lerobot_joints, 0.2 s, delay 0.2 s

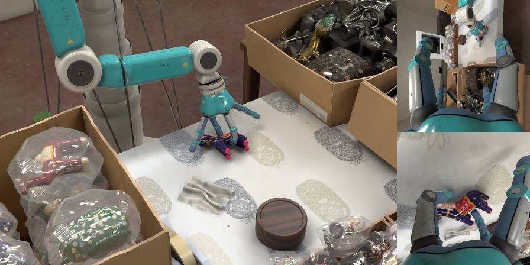R joints 10 17 -32 90 -1 -80 79, 411 -245 22, 30 -19 -93, 66 -66 35, 48, tips 0 -30 122, 96 0 108, 0 31 123, -95 0 110. L joints 17 34 -14 119 84 -69 23, 398 115 338, 16 -88 -44, -91 4 -41, 126, tips 0 73 123, 73 0 123, 0 -73 123, -73 0 123. Torso joints 455. Camera 656 -1332 1054, -21 71 -67, 97 26 -2
{"right_j1.pos": 10.1, "right_j2.pos": 16.5, "right_j3.pos": -32.0, "right_j4.pos": 89.9, "right_j5.pos": -0.9, "right_j6.pos": -80.2, "right_j7.pos": 79.4, "right_grip.pos": 38, "right_thumb_x.pos": 0.0, "right_thumb_y.pos": -29.9, "right_thumb_z.pos": 122.5, "right_index_x.pos": 96.2, "right_index_y.pos": 0.0, "right_index_z.pos": 108.3, "right_middle_x.pos": 0.0, "right_middle_y.pos": 31.5, "right_middle_z.pos": 123.0, "right_ring_x.pos": -94.7, "right_ring_y.pos": 0.0, "right_ring_z.pos": 110.0, "left_j1.pos": 17.5, "left_j2.pos": 33.8, "left_j3.pos": -14.5, "left_j4.pos": 118.8, "left_j5.pos": 84.2, "left_j6.pos": -69.2, "left_j7.pos": 23.1, "left_grip.pos": 100, "left_thumb_x.pos": 0.0, "left_thumb_y.pos": 72.7, "left_thumb_z.pos": 123.1, "left_index_x.pos": 72.8, "left_index_y.pos": 0.0, "left_index_z.pos": 123.1, "left_middle_x.pos": 0.0, "left_middle_y.pos": -72.8, "left_middle_z.pos": 123.1, "left_ring_x.pos": -72.8, "left_ring_y.pos": 0.0, "left_ring_z.pos": 123.1, "t1.pos": 455.4}

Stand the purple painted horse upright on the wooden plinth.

{"right_j1.pos": 10.0, "right_j2.pos": 16.6, "right_j3.pos": -32.0, "right_j4.pos": 90.2, "right_j5.pos": -1.1, "right_j6.pos": -80.3, "right_j7.pos": 79.5, "right_grip.pos": 28, "right_thumb_x.pos": 0.0, "right_thumb_y.pos": -23.0, "right_thumb_z.pos": 123.0, "right_index_x.pos": 96.3, "right_index_y.pos": 0.0, "right_index_z.pos": 108.2, "right_middle_x.pos": 0.0, "right_middle_y.pos": 23.9, "right_middle_z.pos": 123.1, "right_ring_x.pos": -96.2, "right_ring_y.pos": 0.0, "right_ring_z.pos": 108.4, "left_j1.pos": 17.5, "left_j2.pos": 33.8, "left_j3.pos": -14.4, "left_j4.pos": 118.9, "left_j5.pos": 84.3, "left_j6.pos": -69.2, "left_j7.pos": 23.1, "left_grip.pos": 100, "left_thumb_x.pos": 0.0, "left_thumb_y.pos": 72.7, "left_thumb_z.pos": 123.1, "left_index_x.pos": 72.8, "left_index_y.pos": 0.0, "left_index_z.pos": 123.1, "left_middle_x.pos": 0.0, "left_middle_y.pos": -72.8, "left_middle_z.pos": 123.1, "left_ring_x.pos": -72.8, "left_ring_y.pos": 0.0, "left_ring_z.pos": 123.1, "t1.pos": 455.3}
